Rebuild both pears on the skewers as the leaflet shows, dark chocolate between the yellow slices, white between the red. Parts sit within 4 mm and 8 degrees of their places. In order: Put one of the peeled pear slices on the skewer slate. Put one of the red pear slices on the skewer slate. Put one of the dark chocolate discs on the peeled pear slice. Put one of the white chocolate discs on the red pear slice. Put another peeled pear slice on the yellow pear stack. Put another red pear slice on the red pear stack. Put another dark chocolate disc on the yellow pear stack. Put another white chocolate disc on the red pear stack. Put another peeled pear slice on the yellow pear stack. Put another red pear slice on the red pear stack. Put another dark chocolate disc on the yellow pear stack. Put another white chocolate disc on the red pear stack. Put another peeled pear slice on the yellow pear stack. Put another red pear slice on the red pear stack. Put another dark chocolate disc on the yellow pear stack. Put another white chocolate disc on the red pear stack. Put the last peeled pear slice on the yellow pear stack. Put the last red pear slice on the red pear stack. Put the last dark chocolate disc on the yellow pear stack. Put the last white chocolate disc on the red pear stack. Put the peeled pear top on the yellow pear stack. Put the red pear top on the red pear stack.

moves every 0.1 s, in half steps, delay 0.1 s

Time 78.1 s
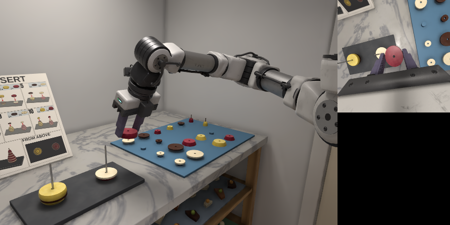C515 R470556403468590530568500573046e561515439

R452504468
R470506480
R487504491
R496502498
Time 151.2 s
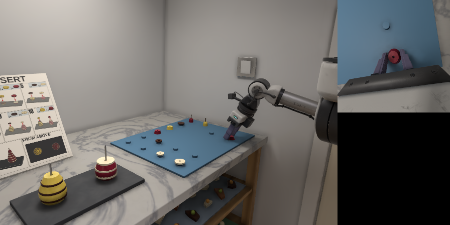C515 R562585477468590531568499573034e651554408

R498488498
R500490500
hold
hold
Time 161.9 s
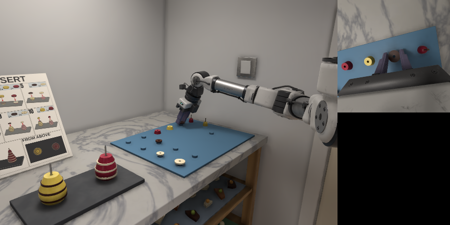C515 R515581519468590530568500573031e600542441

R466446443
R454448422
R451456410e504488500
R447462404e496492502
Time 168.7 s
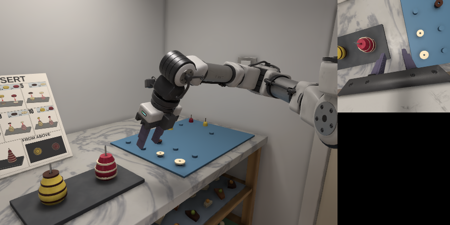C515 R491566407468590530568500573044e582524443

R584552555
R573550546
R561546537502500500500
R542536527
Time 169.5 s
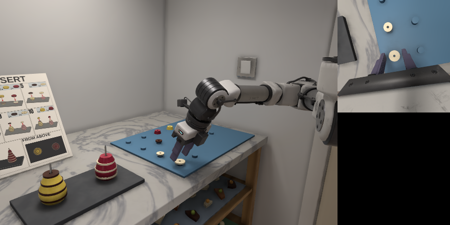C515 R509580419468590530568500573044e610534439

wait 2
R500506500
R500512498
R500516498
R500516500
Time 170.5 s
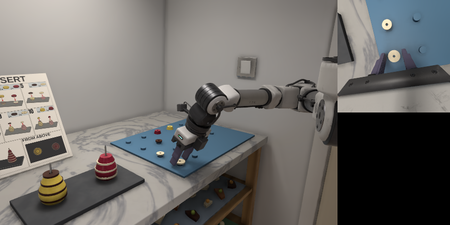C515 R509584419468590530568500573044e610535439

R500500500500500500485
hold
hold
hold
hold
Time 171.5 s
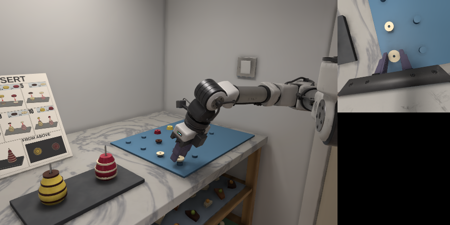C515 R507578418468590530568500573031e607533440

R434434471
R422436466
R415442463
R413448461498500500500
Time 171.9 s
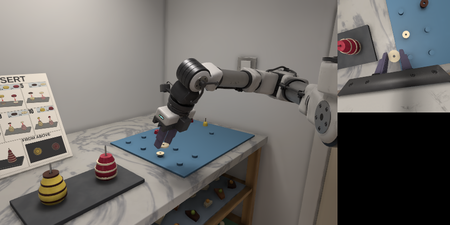C515 R494566412468590530568500573031e592526442

R411454459e388474493
R409458461
R407466459
R409472461
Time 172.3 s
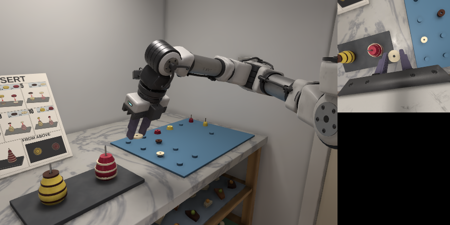C515 R476557404468590530569500573031e568520441

R421486464
R434500471
R457514481
R477520490
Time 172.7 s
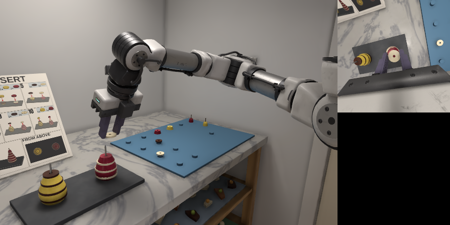C515 R461555397468590530569500573031e551516435

R492514497
R498506500
hold
hold
hold
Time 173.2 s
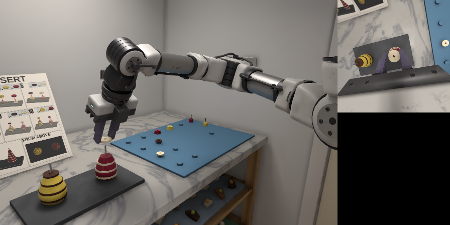C515 R459558396468590530569500573031e548517434

R498510500
R498520500
R498530500
R500532500
R500536500
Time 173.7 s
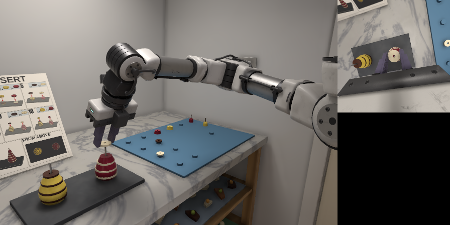C515 R459561396468590530568500573031e548518434

R500536500
R500526500
R500512500500500500513
hold
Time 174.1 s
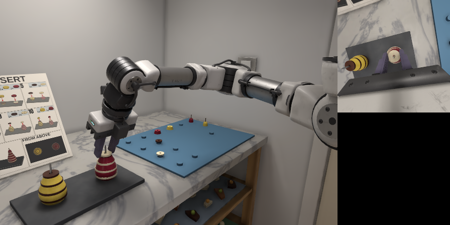C515 R459568396468590530568500573031e548522435

hold
R500502500
hold
hold
R500482500
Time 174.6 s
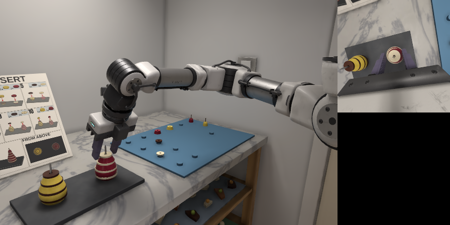C515 R459568396468590530568500573044e548522435

R500462502
R505436512
R514424529
R525434562
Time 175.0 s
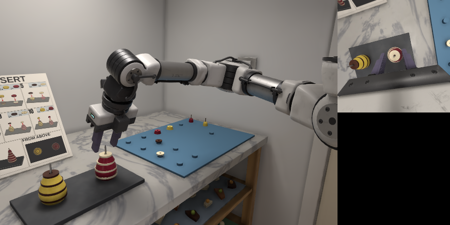C515 R459561397468590530568500573044e549518435

R535456589e572494524
R542480606e580510524
R544494608e584516523
R544506608e583520519
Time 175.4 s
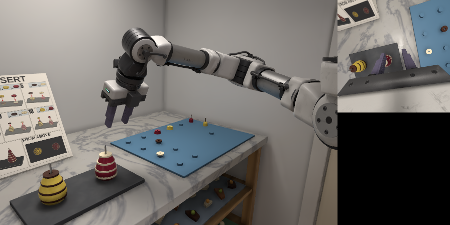C515 R465551413468590530568500573044e561516439

R544512608
R544518608
R544522608
R544526606
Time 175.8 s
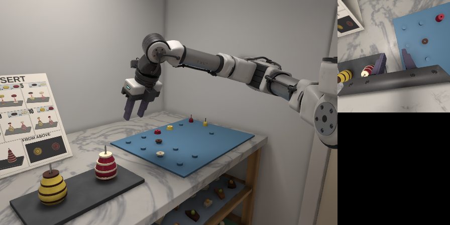C515 R474553435468590530568500573044e577520442

R544528606
R544530606
R544532604
R544534604
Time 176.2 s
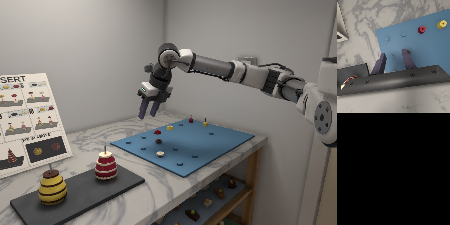C515 R482559457468590530568500573044e589525443

R542536604
R542538602
R542538602
R542540600
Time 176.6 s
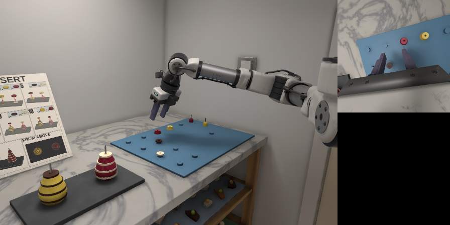C515 R491566478468590529568500573044e596530442

R540542597
R535542585
R529538570
R518530550
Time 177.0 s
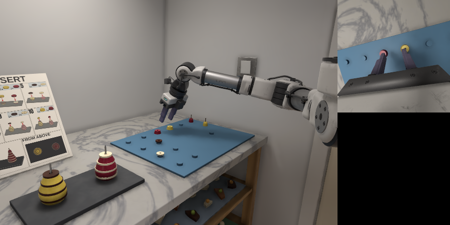C515 R499574498468590529568500573044e598535442

R512522531
R505514512
hold
hold
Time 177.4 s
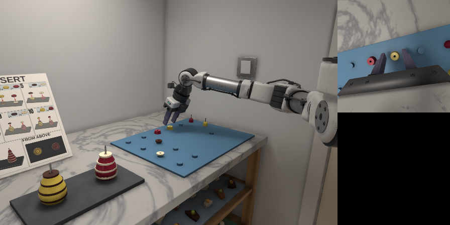C515 R502579505468590529568500573044e597537442

hold
hold
R500508500
R500516500
R500522500
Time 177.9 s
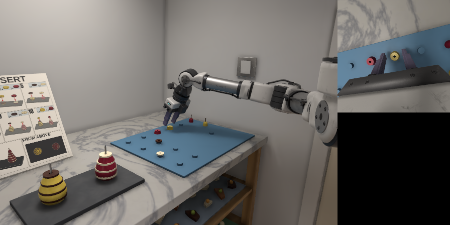C515 R502580505468590530568500573044e597537441

R500522500
R500516498
R500510498
hold
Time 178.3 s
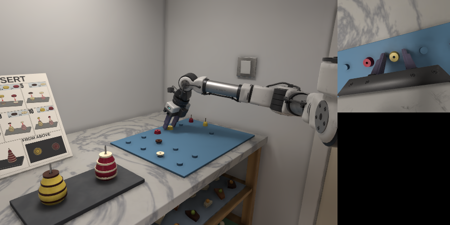C515 R502584505468590530568500573044e597539441

hold
R500500500500500500479
hold
hold
hold
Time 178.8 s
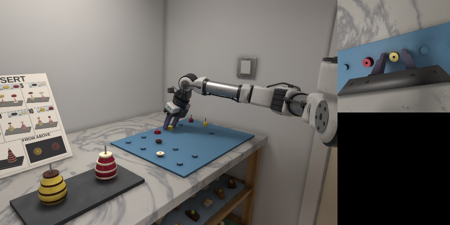C515 R502585505468590530568500573038e598539441

hold
hold
hold
hold
R495486492
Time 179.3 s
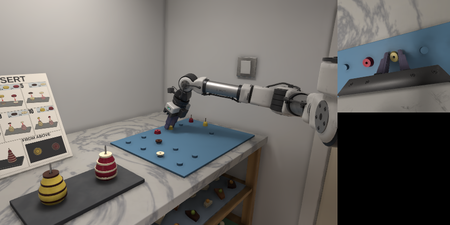C515 R502585505468590530568500573024e598539441

R488472479
R476460454e498488502
R465456433
R455458414
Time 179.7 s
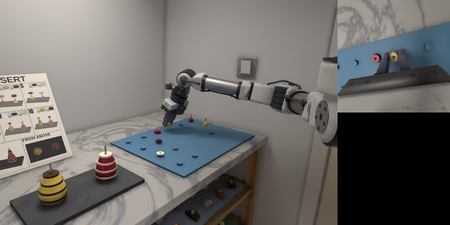C515 R498579498468590530568500573024e598538441

R451462406
R450468402
R450470402
R448474402
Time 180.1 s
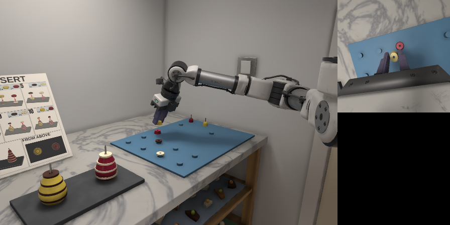C515 R489571479468590530569500573024e595534442

R448476400
R448476400
R448476400
R448478400
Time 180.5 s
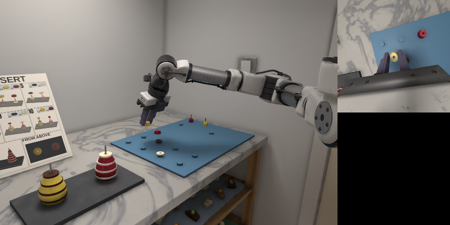C515 R477566456468590530569500573024e585529443

R448480400e438490499
R448482400
R448482398
R448484398
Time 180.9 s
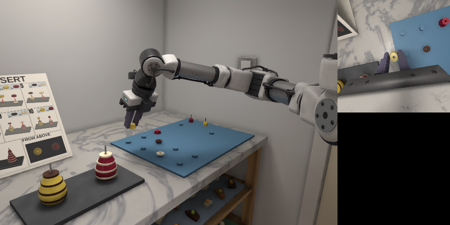C515 R468562438468590530569500573024e575527442

R448484398500498500500
R448484400
R448484400
R448486400
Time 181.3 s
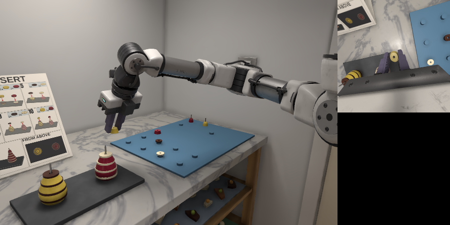C515 R458559417468590530568500573024e559522439

R446488397
R448488398
R448490398
R448492398
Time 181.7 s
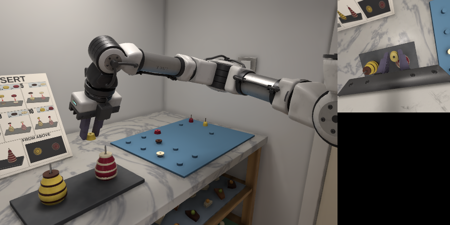C515 R447556396468590530568500573024e541519431

R450494400
R455498412
R462502427e444500449
R474506448e461506463
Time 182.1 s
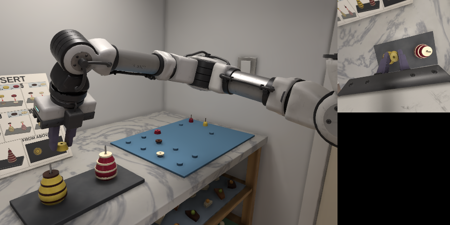C515 R438555376468590530568500573024e525516420

R483510467e476506476
R491506485e489502489
Re494504496
hold
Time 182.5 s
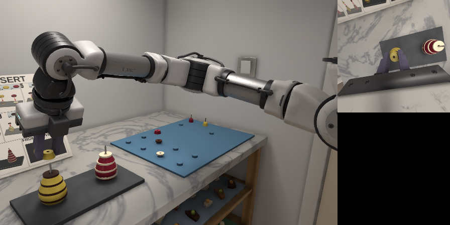C515 R434557370468590530568500573024e519517414

hold
hold
R502508500
R502518500
R502526500
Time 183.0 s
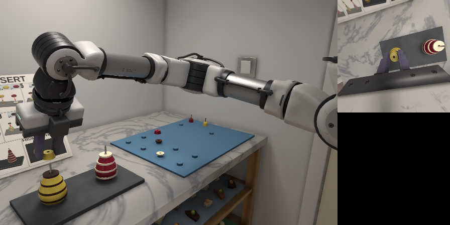C515 R435557370468590530568500573024e519517414

R500528500
R500530500
R500530500
R500522500
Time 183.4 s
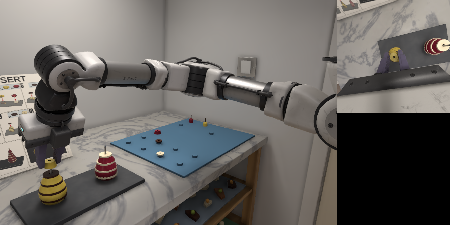C515 R435563370468590530568500573024e519520415

R500510500500500500520
hold
hold
hold
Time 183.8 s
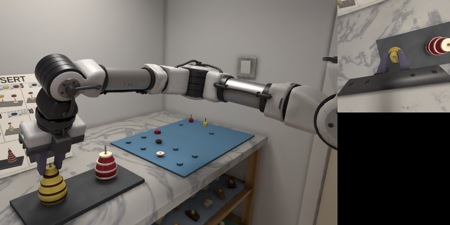C515 R435566370468590530568500573024e519522415

R500500500
hold
hold
hold
R500482500
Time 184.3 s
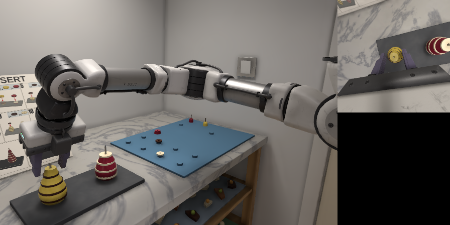C515 R435566370468590530568500573044e519522415

R502462502
R507434515
R514420531
R527428562
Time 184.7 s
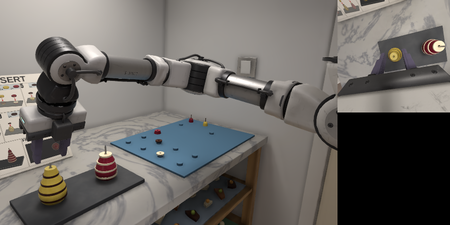C515 R436556372468590530568500573044e520518415

R539452585
R548476604
R550490608
R550504608e584516555
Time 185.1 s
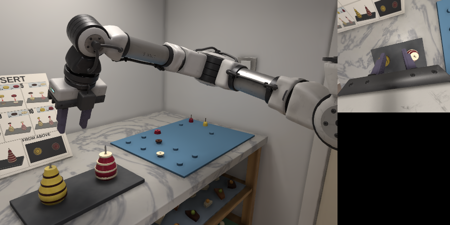C515 R444547390468590530568500573044e531513424

R550510608e582524549
R550516608
R550520608
R550524606
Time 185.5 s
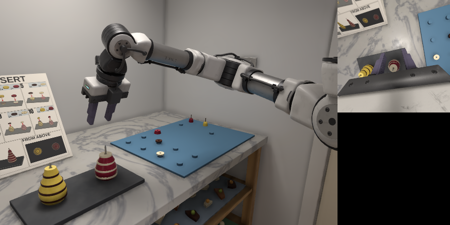C515 R453550412468590530568500573044e548517435

R550526606
R548528604
R548530604
R548534604
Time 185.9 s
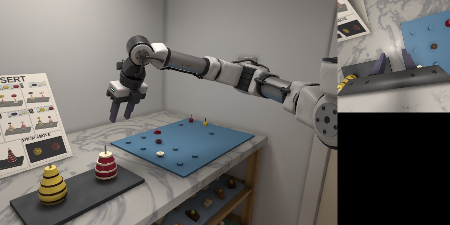C515 R463555434468590530568500573044e565522440

R550534604
R548536604
R548536604
R548540602
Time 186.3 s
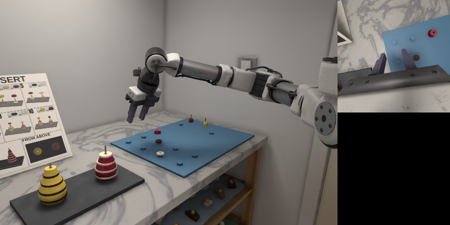C515 R473562455468590530568500573044e579527443

R548540602
R546542600
R544544598
R539544585
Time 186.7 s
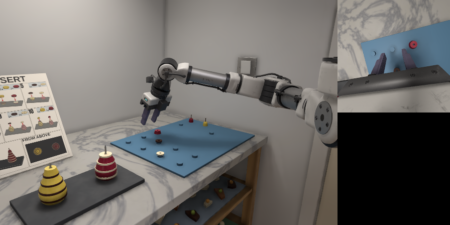C515 R482571476468590529568500574044e588532443

R535540571e514528497
R524532550
R516526531
R507514515
